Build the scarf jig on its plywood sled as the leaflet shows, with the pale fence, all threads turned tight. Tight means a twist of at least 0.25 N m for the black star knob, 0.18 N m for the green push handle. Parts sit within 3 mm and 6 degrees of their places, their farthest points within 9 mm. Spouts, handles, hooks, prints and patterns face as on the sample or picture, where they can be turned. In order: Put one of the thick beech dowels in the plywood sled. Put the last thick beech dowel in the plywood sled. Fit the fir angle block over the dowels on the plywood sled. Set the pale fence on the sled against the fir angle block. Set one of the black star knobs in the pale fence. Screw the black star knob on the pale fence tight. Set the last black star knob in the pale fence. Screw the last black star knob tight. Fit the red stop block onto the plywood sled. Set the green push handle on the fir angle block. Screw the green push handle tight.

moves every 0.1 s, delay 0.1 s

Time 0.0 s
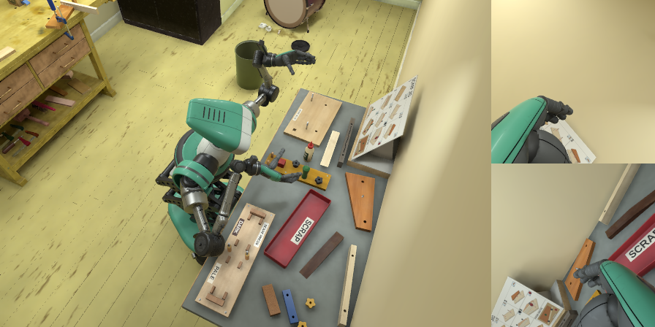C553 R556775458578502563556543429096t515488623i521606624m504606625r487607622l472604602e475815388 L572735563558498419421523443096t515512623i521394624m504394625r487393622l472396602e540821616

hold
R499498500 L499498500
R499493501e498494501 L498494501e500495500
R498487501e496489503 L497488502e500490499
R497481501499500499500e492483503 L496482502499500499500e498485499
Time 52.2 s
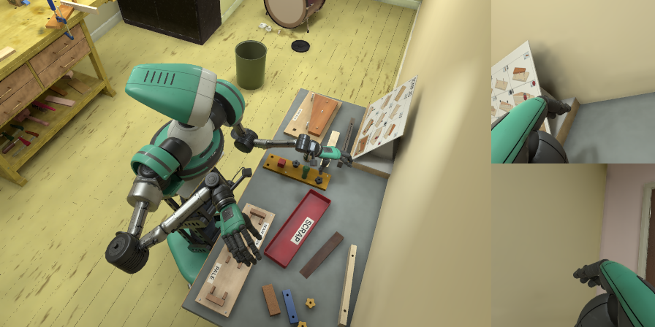C553 R514718342560557444489437423096t515488623i521606624m504606625r487607622l472604602e423737347 L608806468533593486406532489096t515521618i520389622m504385621r488384617l472387596e509811519

Li501496497 B491460425
B491461425
Li500496497 B492463427
Li500496497 B493466433
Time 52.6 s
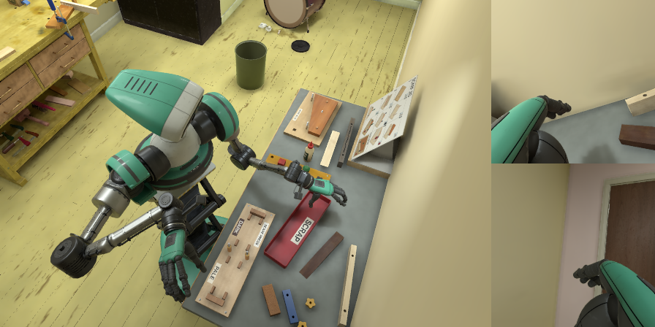C553 R478719321549557434474437426096t515488623i521606624m504606625r487607622l472604602e386737344 L594806428530593480406532507096t515521618i521388622m504385621r488384617l472387596e506811494

Li500496497 B494470443
Li500496497 B496476455
Li500496497 B497483468
Li500496497 B498491483
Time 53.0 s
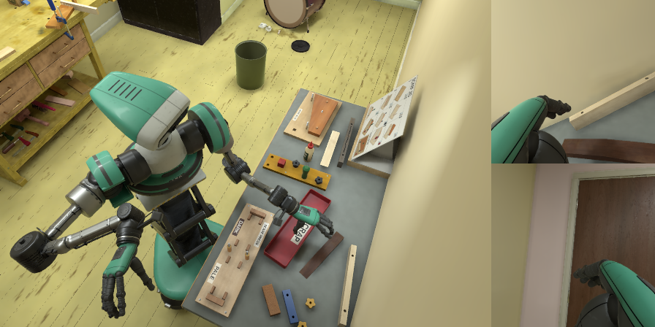C553 R442719310537557427462437432096t515488623i521606624m504606625r487607622l472604602e356737348 L575805395527593476408532523096t515521618i521388622m504385621r488384617l472387596e501811475

Li500496497
Li500496497
Li500496497
Li501496497
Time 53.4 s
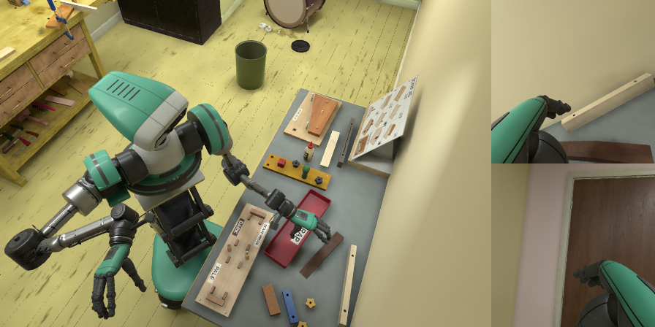C553 R436718309535557426460437433096t515488623i521606624m504606625r487607622l472604602e351737349 L572805390526593475409532526096t515521618i521388622m504385621r488384617l472387596e499811472

Li501497497
Li500497497
Li500496497
Li500496497
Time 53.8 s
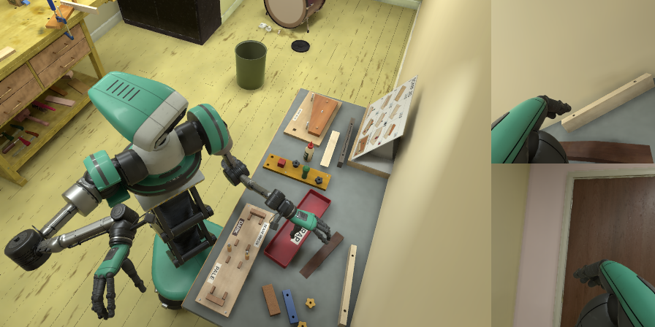C553 R436718309535557426460437433096t515488623i521606624m504606625r487607622l472604602e351737349 L572805390526593475409532526096t515521618i521389622m504385621r488384617l472387596e499811472

Li500496497
Li500496497
L499497500t500497502i500507503m500504502r500505502l500503502
L499488500501500499500t500491505i500514504m500510505r500510505l500508506
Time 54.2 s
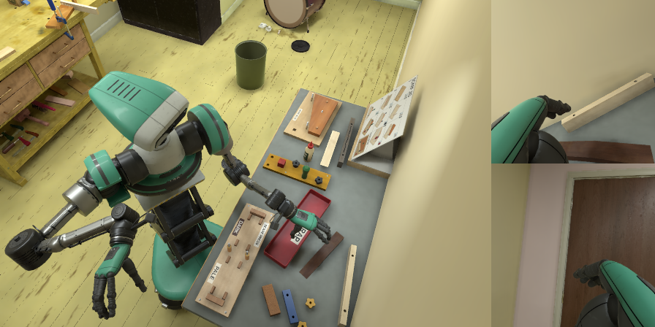C553 R437718309535557426460437433096t515488623i521606624m504606625r487607622l472604602e351737349 L572806390526593475409532526096t515521618i521389622m504385621r488384617l472387596e499811472

L502481497501500498500t500489506i501516503m500513504r500512504l500510507
L510486487502499497500t500489505m500512503r500511503l501509506
L518497476503499496500t500489503i500509500m500511501r500510501l501509505
L524509467503499495500t500490501i500511500m500512500r500512500l501509504
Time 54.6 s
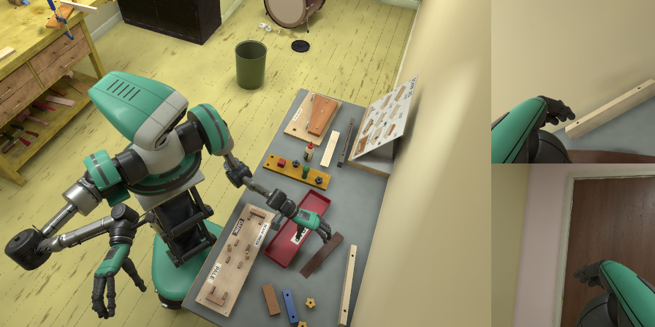C553 R436718309535557426460437433096t515488623i521606624m504606625r487607622l472604602e351737349 L574800388528593476410534526094t515511623i521406626m504398625r488397621l472397603e502810468

L527517465502499495500t500489500i500511500m500511500r500511500l500509504
L527521464502500495500t500490500i500510500m500512500r500511500l500508503e517487481
L526521464502500495500t500490500i500511500m500512500r500512500l500510502e520484482
L527520464502499496500t500490500i500505500m500512500r500512500l500513501e520481478
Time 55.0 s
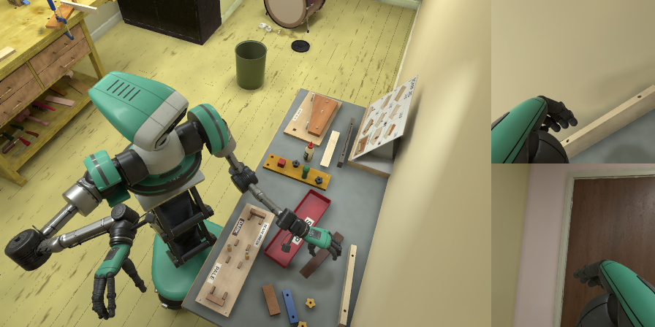C553 R437718309535557426460437433096t515488623i521606624m504606625r487607622l472604602e351737349 L586807372535592481412539527064t515496625i521420626m504414626r488413622l472410609e508805459

L527520464501499496500t500491500i500506500m500511500r500512500l500512500
L526521465501500495500t500491500m500505500r500505500l500508500
L521522469502500496500t500491500m500504500r500504500e514476476
L513522481501500497500t501491499i500507499m500504499e511483486
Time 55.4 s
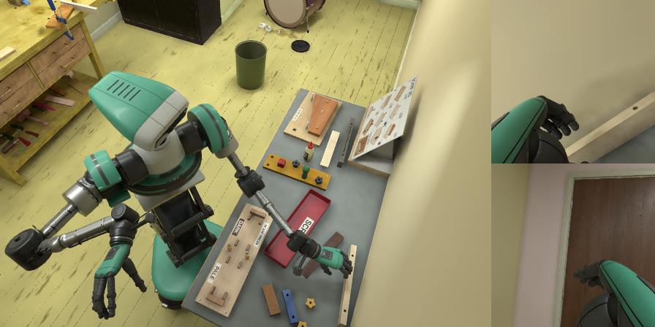C553 R437718309535557426460437433096t515488623i521606624m504606625r487607622l472604602e351737349 L596815359540590484414543527044t515485625i521427626m504426626r488425622l472424609e515797448

L507519494500500498500t500499500i500501500m500502500e504494495
L501513499t500496499i500501499m500501499e499500499
Lt499500500i500497500m500499500
hold
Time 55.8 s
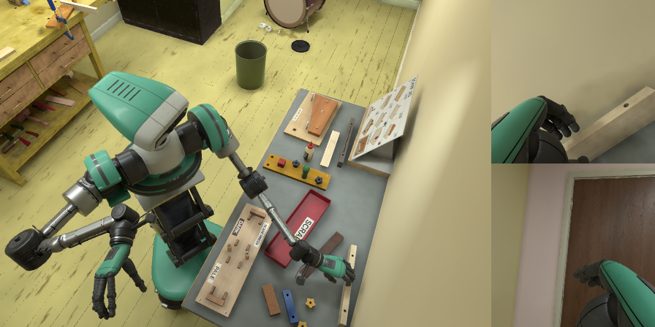C553 R437718309535557426460437433096t515488623i521606624m504606625r487607622l472604602e351737349 L600823354543589485415545528034t515478624i521430625m504429625r488427622l473425610e518792444

L499500500t500501500
L503501500
L516503502500499500500
L525505504500498499500
L519510504
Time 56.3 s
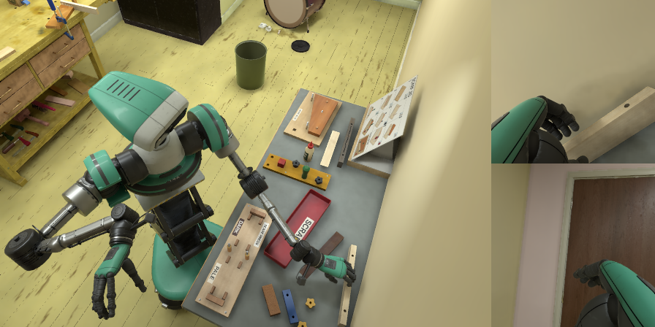C553 R436718309535557426460437433096t515488623i521606624m504606625r487607622l472604602e351737349 L602823354543589486415545527036t515479624i521428625m504428625r488427622l473425610e519791443

L507514502
L500515500
L499513500
L500508500
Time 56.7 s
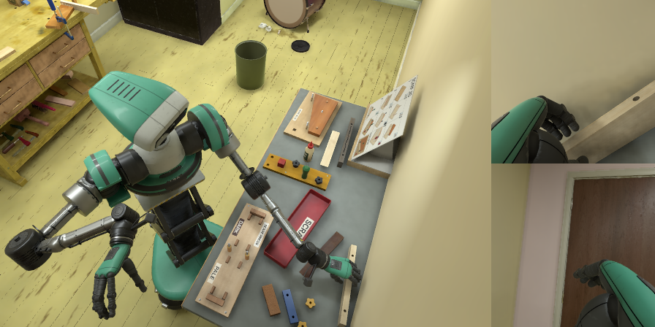C553 R437718309535557426460437433096t515488623i521606624m504606625r487607622l472604602e351737349 L607828355544589486415546526036t515479624i521428625m504428625r488427622l473425610e520788441

L500503500
hold
hold
Lt500497500i500503500m500503500r499504500l500502500
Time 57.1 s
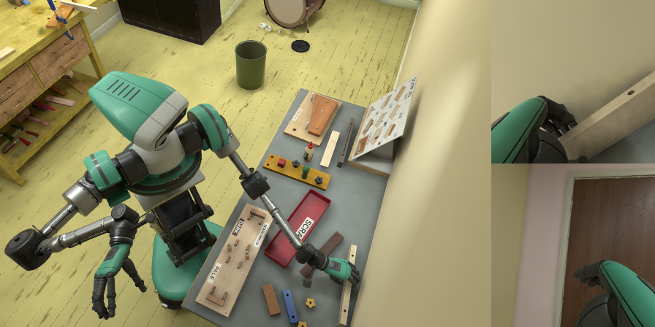C553 R437718309535557426460437433096t515488623i521606624m504606625r487607622l472604602e351737349 L607831355544589486415546526036t515479624i521428625m504428625r488427622l473425610e520788440

Lt500491500i500508500m500508500r499509500l500508500
Lt500489500i500512500m500512500r500512500l500511500
Lt500489500i500512500m500512500r500498500l500511500
Lt500498499i500500499m500499499r500502499l500504499
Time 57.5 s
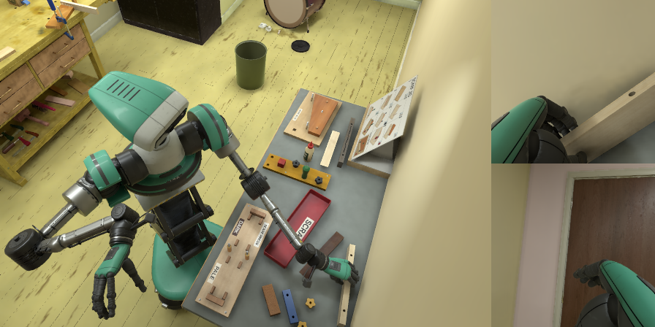C553 R437718309535557426460437433096t515488623i521606624m504606625r487607622l472604602e351737349 L607830355544589486415546526022t515473625i521436626m504436626r487435622l472434610e520788440

Lt501489496i500502498m500498498r500503499
Lt502482494i499505497m501500498r501503499l500499500
Li499507498m501503499r501502499
Lt501483495i499510497m500506498r500503499l500503500
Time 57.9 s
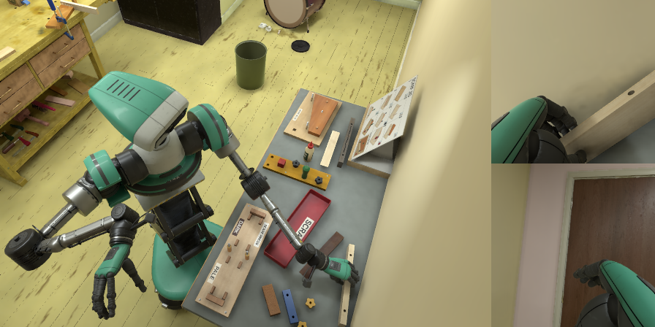C553 R437718309535557426460437433096t515488623i521606624m504606625r487607622l472604602e351737349 L607831355544589486415546526021t515470624i521435625m504434625r488434622l472435609e520788440

Lt501484495r500503499
hold
Lm500505499
hold
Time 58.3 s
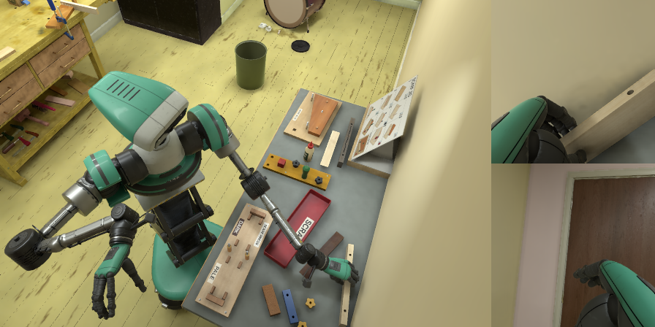C553 R437718309535557426460437433096t515488623i521606624m504606625r487607622l472604602e351737349 L607830355544589486415546526020t515470624i520435625m504435625r487434621l472437609e520788440

hold
L500490500
L499479501500500500500
L497469509500502500500
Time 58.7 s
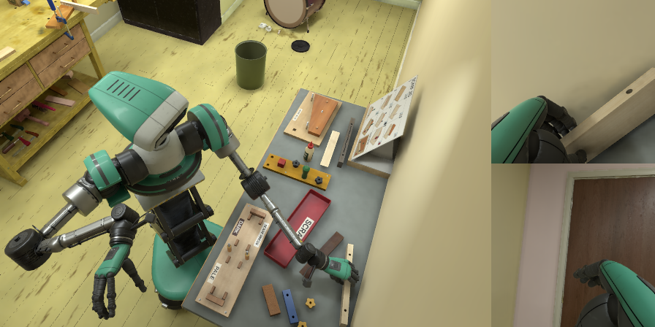C553 R437718309535557426460437433096t515488623i521606624m504606625r487607622l472604602e351737349 L607828355544589487415546526020t516471624i520436625m503436625r487435621l472438609e520788441

L493466520501504501500t500482495i500510498r500501500l501501500
L490467534501505502500
L487470542501507502500e506519549
L485473547501508502500e507515554
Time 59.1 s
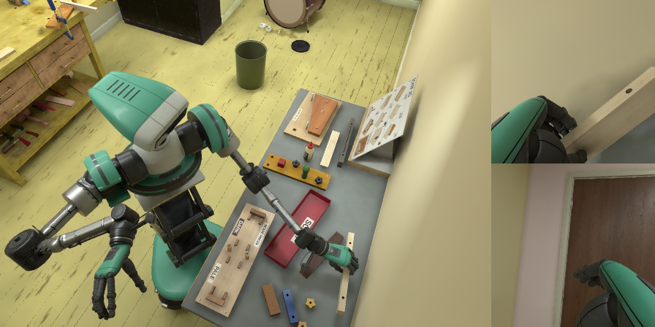C553 R437718309535557426460437433096t515488623i521606624m504606625r487607622l472604602e351737349 L604815365541590485416544532020t516471624i521436625m503436625r487435621l472438609e520794451

L485473547501508502500
L485473546501508502500
L485473546502509503500
L486473547502509503500
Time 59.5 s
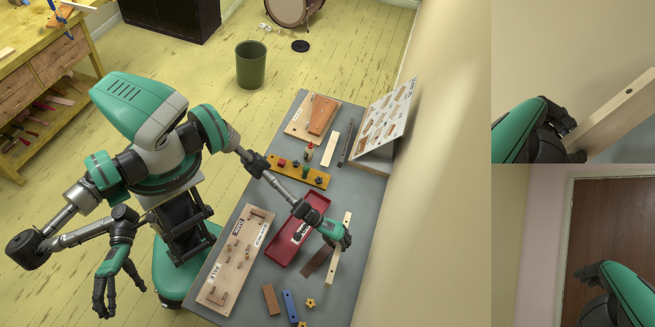C553 R437718309535557426460437433096t515488623i521606624m504606625r487607622l472604602e351737349 L597805384537591481419541542020t516471624i521436625m503436625r487435621l472438609e522799473

L486472547502508502500
L486473547502507502500t499482494r500502500
L486473546501508502500
L486472546501508503500
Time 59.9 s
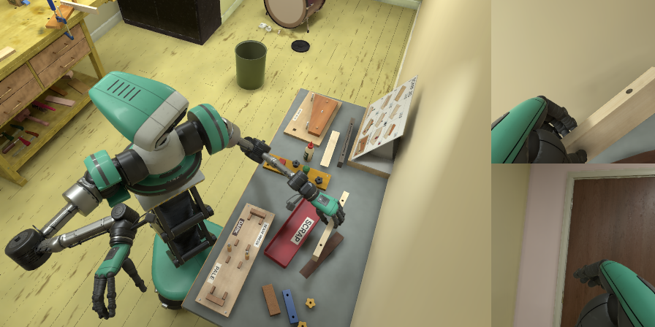C553 R437718309535557426460437433096t515488623i521606624m504606625r487607622l472604602e351737349 L591794403532593480423538552020t516471624i521436625m503436625r487435622l472438609e523797492

L485472546502508503500
L486472546502508502500
L486473546502508502500
L487474545501507502500
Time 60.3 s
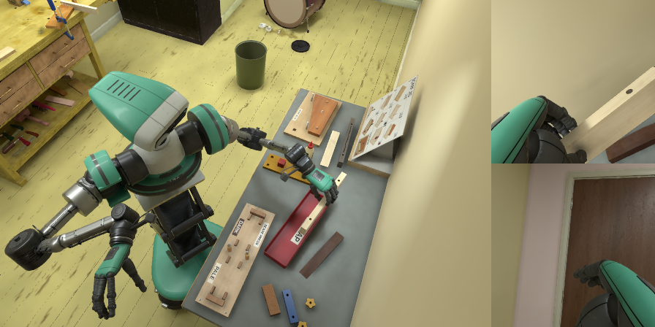C553 R437718309535557426460437433096t515488623i521606624m504606625r487607622l472604602e351737349 L584783422526594478429535561020t516471624i521436625m503436625r487435622l472438609e519794507

L488477541501507502500
L491482532501505502500
L494487522501504502500
L497493512
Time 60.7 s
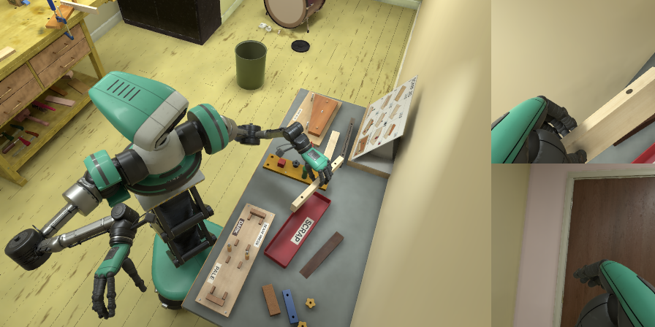C553 R437718309535557426460437433096t515488623i521606624m504606625r487607622l472604602e351737349 L580775436523594477434533567020t515471624i521436625m503436625r487435622l472438609e515794512

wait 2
Lt498482494m501504499r500503499
hold
B499503504
B497509510
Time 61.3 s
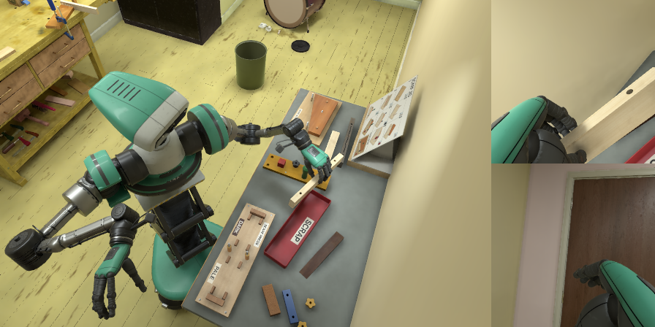C553 R437718309535557426460437433096t515488623i521606624m504606625r487607622l472604602e351737349 L579773439521595477434531569020t515471624i521436625m504436625r487436622l472438609e514794513

B495517517
L502500503500500500500 B493524524
B491530531
B489535537
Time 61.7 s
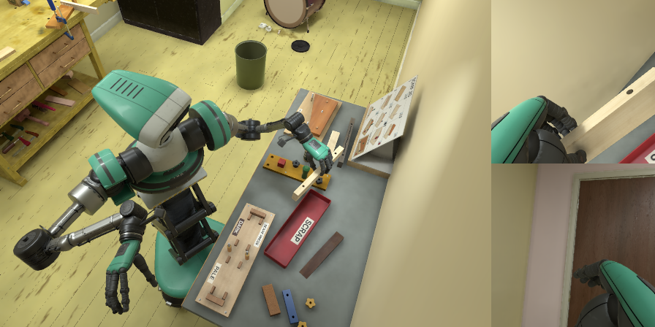C553 R446719314538557428463437431096t515488623i521606624m504606625r487607622l472604602e360737351 L583773451523595478431531566020t515471624i521436625m504436625r487436622l472438609e515794522

B488539541
B486543545
B485546549
B484548551
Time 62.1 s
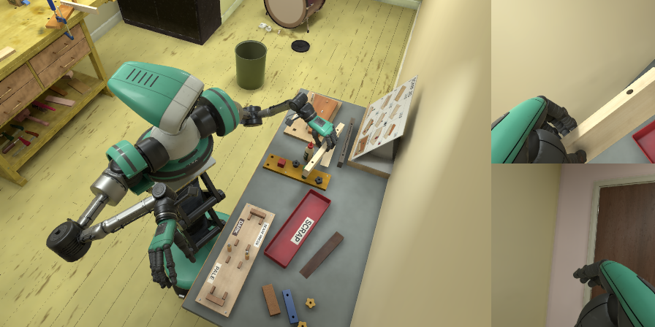C553 R473719331546557432472437427096t515488623i521606624m504606625r487607622l472604602e382737357 L592773483525595481424531557020t515471624i521436625m504436625r487436622l472438609e516794545

B484549552
B484549552
B484548551
B485545549
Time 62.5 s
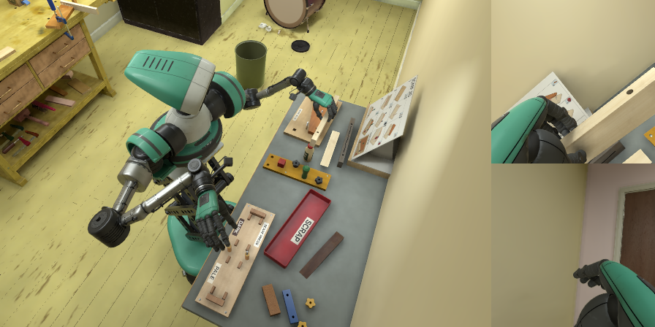C553 R499718354555557439482437424096t515488623i521606624m504606625r487607622l472604602e409737369 L597774520527595484417531547020t515471624i521436625m504436625r487436622l472438609e513794575

B486543546
B488539541
Li500509497l500499500 B489535536
B491529531
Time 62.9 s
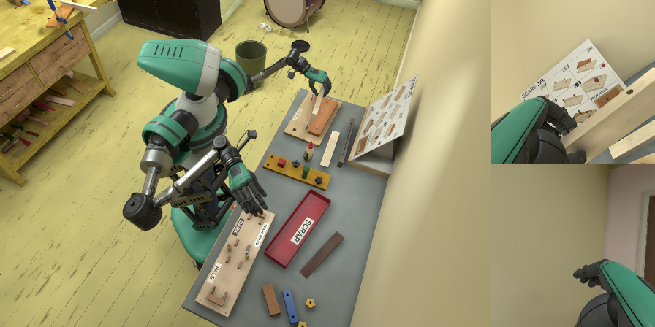C553 R525718384563557448493437423096t515488623i521606624m504606625r487607622l472604602e431737383 L597773563529595488411531533020t515471624i521436625m504436625r487436622l472438609e507794601

B493523525
B496516517
B498509510
hold
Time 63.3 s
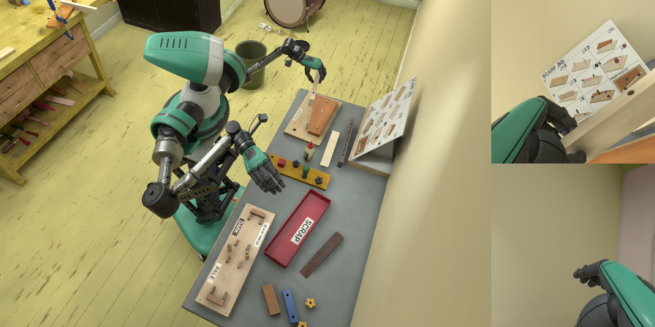C553 R536718401567557453499437422096t515488623i521606624m504606625r487607622l472604602e442737392 L594774585530595490409531526020t515471624i521437625m504436625r487435622l472437609e501794615

hold
hold
hold
hold
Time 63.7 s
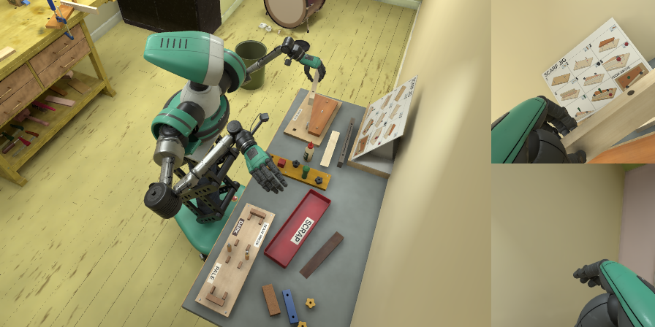C553 R537719401568557454500437422096t515488623i521606624m504606625r487607622l472604602e443737392 L594773585530595491409531526020t515471624i521437625m504436625r487435622l472437609e501794616

hold
hold
hold
L499508499
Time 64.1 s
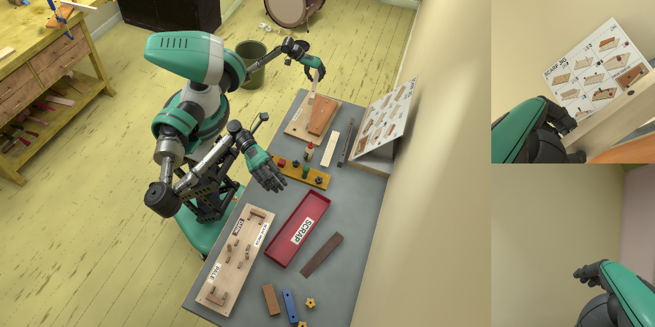C553 R537718401568557453500437422096t515488623i521606624m504606625r487607622l472604602e443737392 L594773586530595491409531526020t515471624i521437625m504436625r487435622l472437609e501794616

L500519499500499499500
L500531499
L500537499501499498500
L500543498501499498500
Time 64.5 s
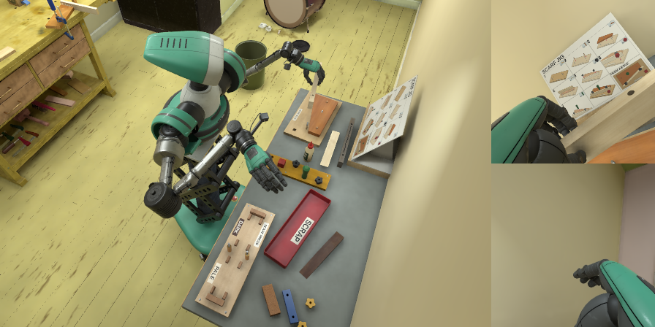C553 R537718401568557454500437422096t515488623i521606624m504606625r487607622l472604602e443737392 L594779585531595491409532525020t515471624i521437625m504436625r487435622l472437609e496797614

L500545497501499498500
L500544498500499498500
L500540499500499498500
L500532499500499498500
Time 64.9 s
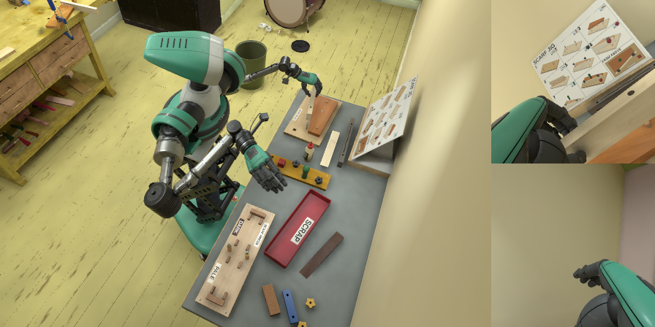C553 R537718401568557453500437422096t515488623i521606624m504606625r487607622l472604602e443737392 L594799584534594493409534524019t515471624i521437625m504436625r487435622l472437609e484803607

L499523499
L499511500
hold
L500499500
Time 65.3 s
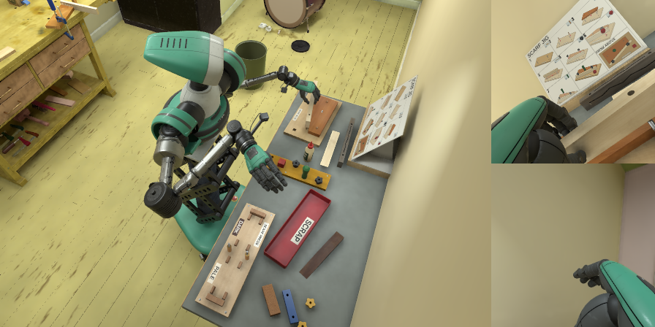C553 R537718401568557453500437422096t515488623i521606624m504606625r487607622l472604602e443737392 L594810584535593493410536523019t515471624i521437625m504436625r487435622l472437609e479805604

Lt500481494i500508498r501503499l500501500
hold
L500501500501499500500
L500504501
L500504500
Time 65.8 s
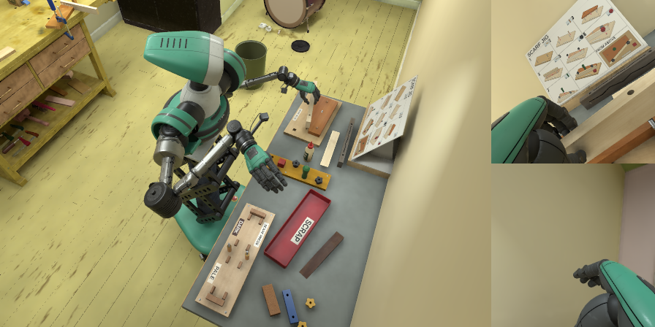C553 R537718401568557453500437422096t515488623i521606624m504606625r487607622l472604602e443737392 L594810584535593494410536523020t515471624i521436625m504436625r487435622l472438609e479805603

L500504500
L500504500
L499505500
L499505500
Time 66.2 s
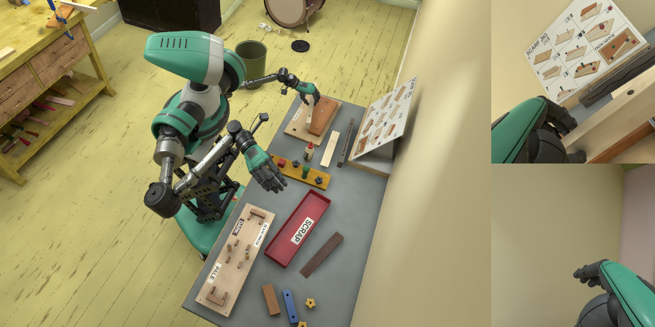C553 R537718401568557453500437422096t515488623i521606624m504606625r487607622l472604602e443737392 L594812584535593494410536523020t515471624i521437625m504436625r488435622l472438609e478805603

L500505500
hold
hold
hold
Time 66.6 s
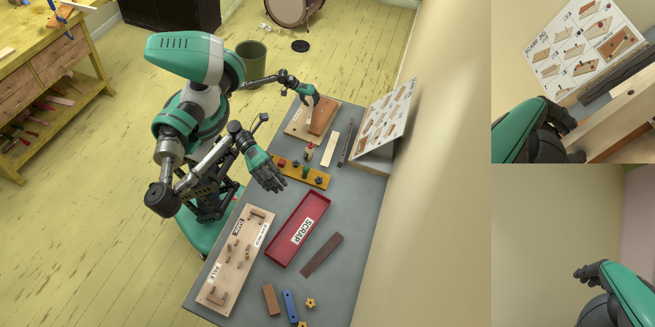C553 R537718401568557453500437422096t515488623i521606624m504606625r487607622l472604602e443737392 L594814584535593494409536523020t515471624i521437625m504436625r488435622l472438609e477805602

hold
hold
L499498500
hold
Lt501481494l501500500
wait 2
L500501500
L500503500
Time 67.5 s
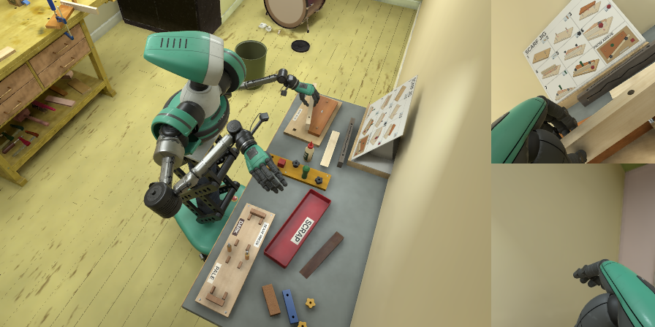C553 R537718401568557453500437422096t515488623i521606624m504606625r487607622l472604602e443737392 L594814584535593494410536523020t515471624i521437625m504436625r488435622l473437609e477805602

L500505500
L500505500
L499505500
L499505500
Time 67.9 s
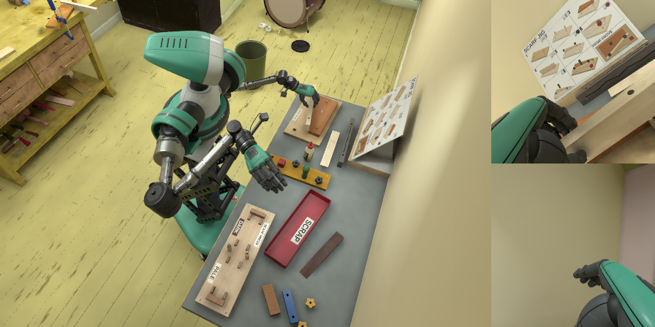C553 R537718401568557453500437422096t515488623i521606624m504606625r487607622l472604602e443737392 L594816584535593494410536523020t515471624i521437625m504436625r488435622l473437609e477805602

L500505500
L500505500
L499505500500501501500
L499506500
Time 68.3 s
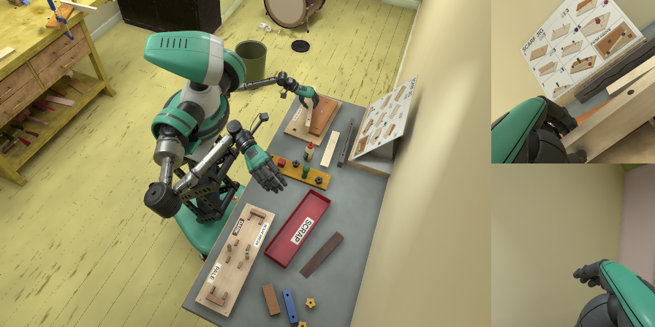C553 R537718401568557453500437422096t515488623i521606624m504606625r487607622l472604602e443737392 L594818584536593494410536523020t515471624i521437625m504436625r488435622l473437609e476805602

L500508500
L500499500500500500500
L500499500500500501500
hold
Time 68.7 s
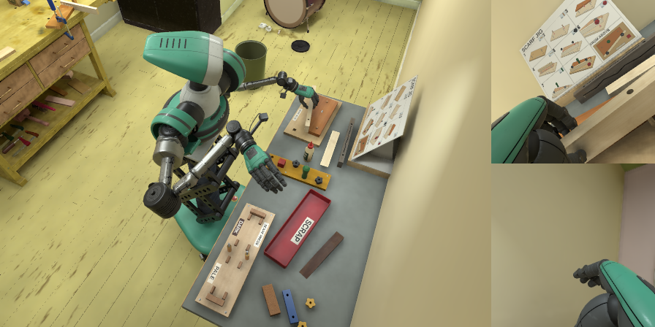C553 R537718401568557454500437422096t515488623i521606624m504606625r487607622l472604602e443737392 L594818584535593494410536524019t515470624i521436625m504436625r488435622l473437609e476805602

hold
hold
hold
hold
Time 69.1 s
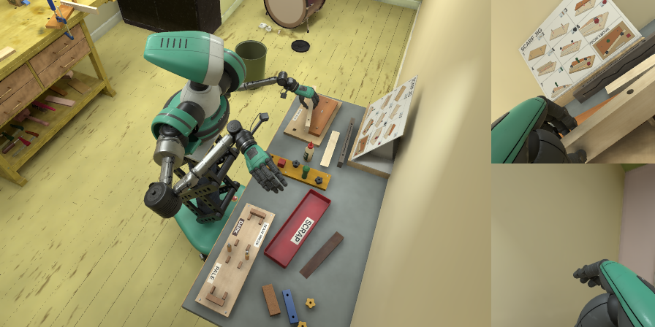C553 R537718401568557453500437422096t515488623i521606624m504606625r487607622l472604602e443737392 L594819584535594494409535524019t515470624i521436625m504436625r488435622l473437609e476805602

L499498501
L499497501
L499499501
L499502500
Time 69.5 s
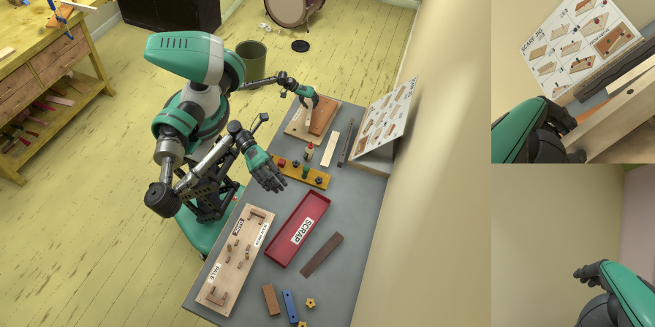C553 R537718401568557453500437422096t515488623i521606624m504606625r487607622l472604602e443737392 L594818585535594494410535524019t515470624i522436625m504436625r488435622l473437609e476805602

L499505500500500501500
L499507500
L500500500500500500500
L500499500500500501500
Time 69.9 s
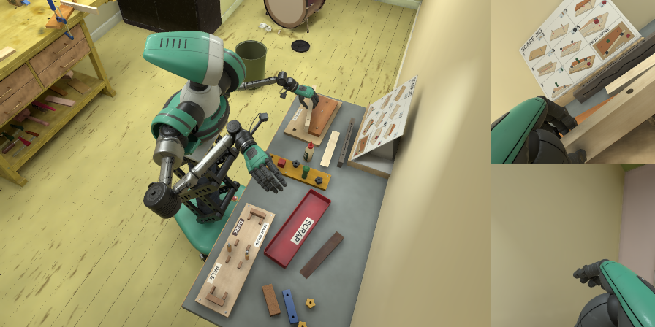C553 R537718401568557454500437422096t515488623i521606624m504606625r487607622l472604602e443737392 L594819584535593494410536524019t515470624i522436625m504436625r488435622l473437609e476805602

hold
hold
hold
hold
